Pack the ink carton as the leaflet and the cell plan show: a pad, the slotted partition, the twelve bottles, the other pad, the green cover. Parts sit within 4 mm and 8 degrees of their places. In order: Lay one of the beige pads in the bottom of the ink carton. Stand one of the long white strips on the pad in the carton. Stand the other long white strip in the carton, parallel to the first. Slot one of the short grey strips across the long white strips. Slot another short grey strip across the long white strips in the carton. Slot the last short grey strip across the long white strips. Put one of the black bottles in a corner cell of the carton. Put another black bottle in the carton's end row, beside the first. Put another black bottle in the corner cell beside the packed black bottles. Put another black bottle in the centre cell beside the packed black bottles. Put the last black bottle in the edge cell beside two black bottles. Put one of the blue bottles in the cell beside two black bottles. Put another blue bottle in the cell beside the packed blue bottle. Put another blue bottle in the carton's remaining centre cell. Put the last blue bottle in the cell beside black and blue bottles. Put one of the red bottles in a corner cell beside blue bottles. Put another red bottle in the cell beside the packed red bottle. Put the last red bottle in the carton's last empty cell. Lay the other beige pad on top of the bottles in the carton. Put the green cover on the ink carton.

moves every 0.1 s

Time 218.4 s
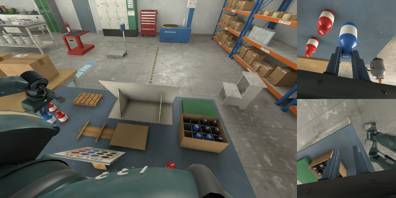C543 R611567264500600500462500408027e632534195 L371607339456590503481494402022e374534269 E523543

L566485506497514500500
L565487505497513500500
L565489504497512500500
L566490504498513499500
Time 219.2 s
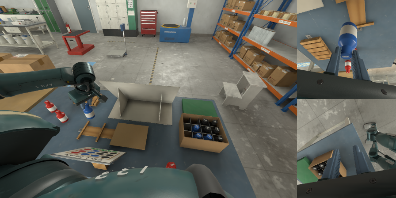C543 R611567264500600500462500408027e632534195 L427597343461590518442492419022e384542295 E523543

L567497500501514498500e533510544
L567497500501514498500e537508543
L567497500501514498500e544508542
L567498499501514498500e546510538
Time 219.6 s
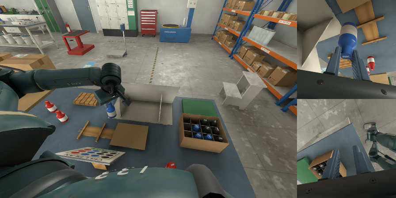C543 R611567264500600500462500408027e631534195 L452596343467591527428494431022e400546314 E523543

L568498499501513497500e551502535
L568498499501513497500e552493531
L568497499501514498500e555486527
L568497499501514498500e557491521
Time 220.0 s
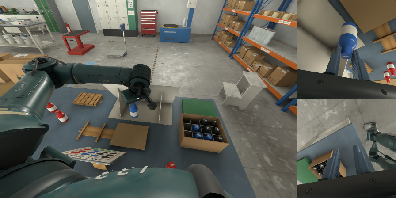C543 R611567264500600500462500408027e632534195 L481595343476591534416497446022e423544328 E523543

Re500501500 L567497499501514497500e555496515
L567498498500514497500
L567498499500515497500
L569497499501519496500
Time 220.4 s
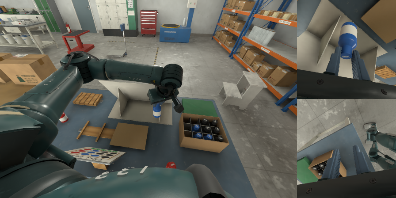C543 R611567264500600500462500408027e631534195 L514594343487591539405501467022e447543333 E523543

L569499499501522496500
L568502499501519498500
L566504500501515500500
L565508500502515501500
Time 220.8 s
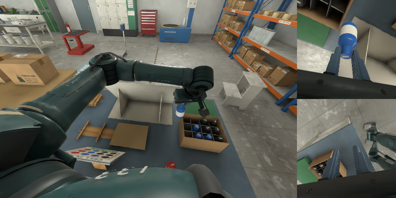C543 R611567264500600500462500408027e632534195 L543594343500591541400503494022e469544330 E523543

L560510500502515501500
L547509500502513501500
L532507501502511501500
L515505501
